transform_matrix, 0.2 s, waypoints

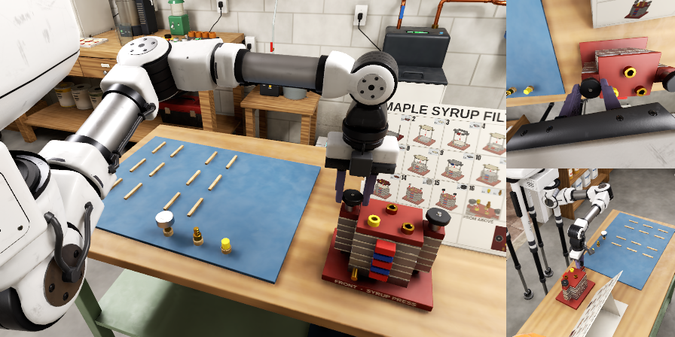R 630 -300 173, 1 0 -100, 15 -99 0, 36. Base. Camera 130 -317 567, 76 32 -57, 37 -93 -3
matrix: 0.989 0.149 0.010 0.630 0.149 -0.989 -0.003 -0.300 0.009 0.005 -1.000 0.173; gripper: 0.036
base: 0.000 0.000 0.000

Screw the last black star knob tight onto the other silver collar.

matrix: 0.934 -0.358 0.010 0.630 -0.358 -0.934 0.000 -0.300 0.009 -0.004 -1.000 0.172; gripper: 0.024
